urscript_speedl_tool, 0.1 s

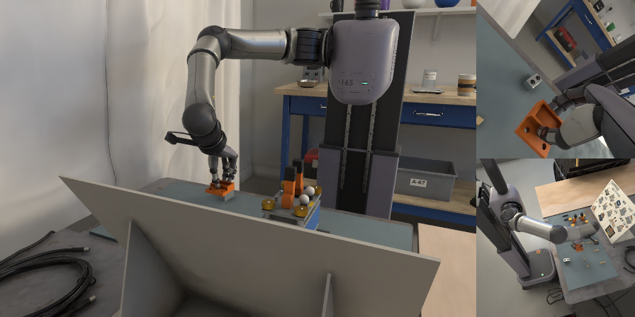R -41 315 785, 0 100 0, 52 0 86, 27, tips 13 22 104, 20 61 105, 5 62 105, -8 35 47. Base. Camera 1146, 0 31 95, 100 0 0

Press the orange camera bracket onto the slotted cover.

speedl(in_tool([-0.135, -0.120, -0.079, 0.00, -0.01, -1.82]), a=5)
rq_move(218)
set_thumb([0.000, 0.000, 0.000])
set_index([0.000, 0.000, 0.000])
set_middle([0.000, 0.000, 0.000])
set_ring([0.000, 0.000, 0.000])
set_base([0.000, 0.000, 0.00])
